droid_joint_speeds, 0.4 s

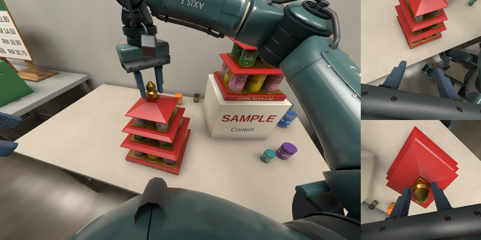R joints 111 10 -84 81 -71 102 -130, 433 14 1016, 0 0 -100, -41 91 0, 42. L joints 121 84 -72 134 -50 91 1, 275 232 1056, 25 -43 -87, -87 -50 0, 60. Torso joints 267. Base. Head -10 44. Camera 110 -14 1199, 71 -12 -69, -17 -99 0

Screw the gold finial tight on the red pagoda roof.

[0.00, 0.00, 0.00, 0.00, 0.00, 0.00, -0.01, 0.87, 0.00, 0.00, 0.00, 0.00, 0.00, 0.00, 0.00, 0.46, 0.000, 0.000, 0.000, 0.000, 0.00, 0.00]
